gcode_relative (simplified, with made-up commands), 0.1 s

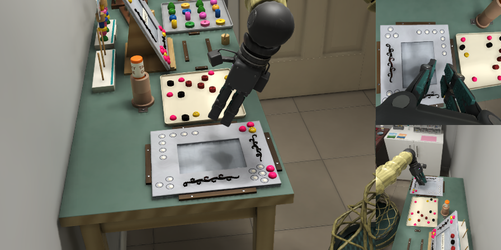R 546 146 908, 41 -3 -91, -8 -100 0, 22. Camera 409 1018 1510, 20 -79 -58, -98 -20 -6

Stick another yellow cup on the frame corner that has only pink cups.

G91 G1 X16.4 Y-14.6 Z-0.5 A-0.2 B0.0 C3.2 S22.2
